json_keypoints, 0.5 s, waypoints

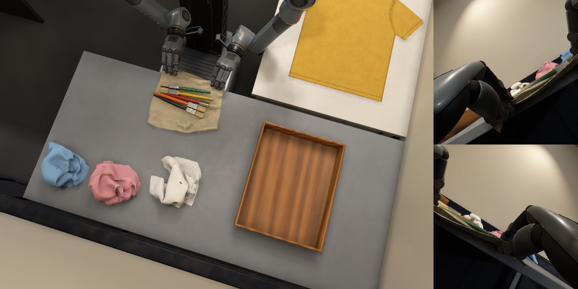R 336 32 12, 83 15 -53, 53 3 85, 0, tips 16 39 124, 24 51 125, 6 49 125, -13 48 121. L 340 195 13, 84 -14 -52, -53 3 -85, 0, tips 16 -31 123, 23 -45 123, 6 -46 124, -13 -48 121. Base. Camera 787 349 1165, -19 -6 -98, -30 95 0
{"right": {"points": [236.2, 13.6, 75.9, 331.0, 31.9, 3.9, 341.6, 32.6, 20.8], "thumb": [16.0, 39.4, 124.5], "index": [23.8, 51.0, 125.1], "middle": [5.6, 49.2, 125.5], "ring": [-12.6, 47.8, 120.9]}, "left": {"points": [238.8, 212.5, 75.6, 334.3, 195.7, 4.2, 344.8, 195.2, 21.2], "thumb": [16.1, -31.3, 122.8], "index": [23.3, -44.8, 122.8], "middle": [5.6, -45.8, 123.7], "ring": [-12.6, -48.0, 121.3]}, "base": [0.0, 0.0, 0.000]}

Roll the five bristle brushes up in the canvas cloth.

{"right": {"points": [246.1, 12.3, 92.7, 334.0, 31.2, 12.6, 346.4, 32.0, 29.0], "thumb": [20.3, 66.1, 113.0], "index": [22.9, 33.7, 118.3], "middle": [5.6, 40.6, 120.8], "ring": [-13.2, 48.5, 120.9]}, "left": {"points": [246.8, 213.3, 91.3, 335.7, 195.7, 12.0, 347.6, 195.1, 28.0], "thumb": [19.2, -54.1, 114.8], "index": [22.4, -34.4, 117.5], "middle": [5.6, -40.7, 120.9], "ring": [-12.7, -48.2, 121.3]}, "base": [-0.1, 0.0, 0.000]}
